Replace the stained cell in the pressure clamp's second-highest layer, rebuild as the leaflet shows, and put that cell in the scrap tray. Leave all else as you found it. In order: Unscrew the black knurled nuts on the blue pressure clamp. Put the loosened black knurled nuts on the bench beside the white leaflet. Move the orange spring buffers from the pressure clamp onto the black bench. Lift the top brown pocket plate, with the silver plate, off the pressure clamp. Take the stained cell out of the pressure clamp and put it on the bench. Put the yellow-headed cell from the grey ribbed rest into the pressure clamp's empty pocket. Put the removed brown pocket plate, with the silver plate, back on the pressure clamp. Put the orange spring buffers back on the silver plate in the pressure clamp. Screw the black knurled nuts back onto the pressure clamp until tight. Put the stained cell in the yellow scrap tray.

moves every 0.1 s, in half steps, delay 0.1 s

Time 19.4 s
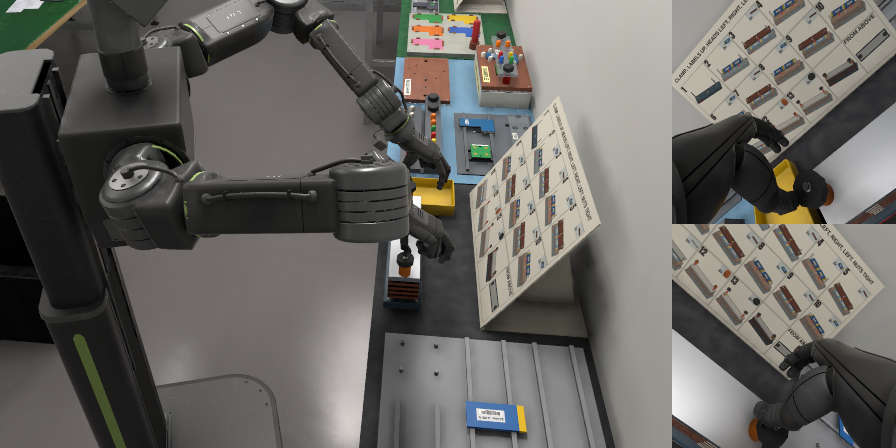C540 R534700465500600500599500487050t524513604i520576605m506575605r492534555l482533550e504621400 L541701522500600500401500512052t503489603i520424605m506424605r492466555l482467550e469623573

R508500461t489486499 L508496461t514509501
R522500466t486493499 L521496468t517504501
R531500481t486500500 L532498479t516498501
R537500496t485506500 L537500496t511494501
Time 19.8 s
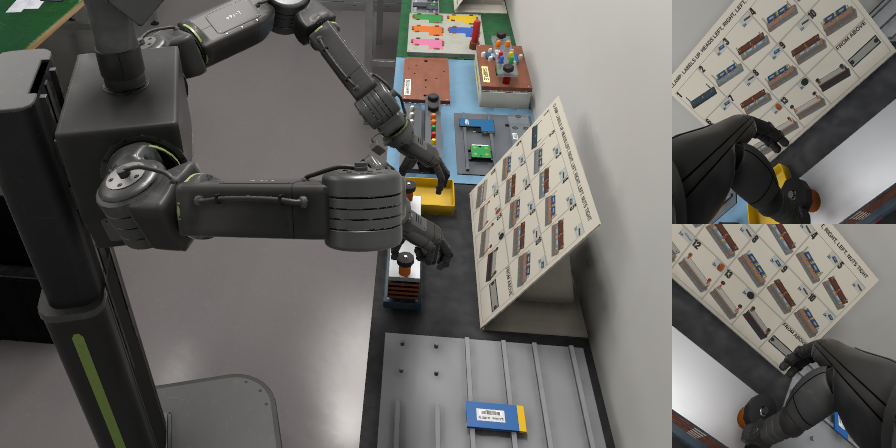C540 R534700460500600500599500487071t521492603i520576605m506575605r492534555l482533550e503621396 L541700517500600500401500513069t511506604i520424605m506424605r492466555l482467550e472623570

R532500511t488510500e505498517 L531500512t504492501
R524498524t494511501e507498526 L521500525t500493500
R508498532t501509501e509500533 L508498532t498494500
R495496535t505506501e509502530 L494498533t496497500
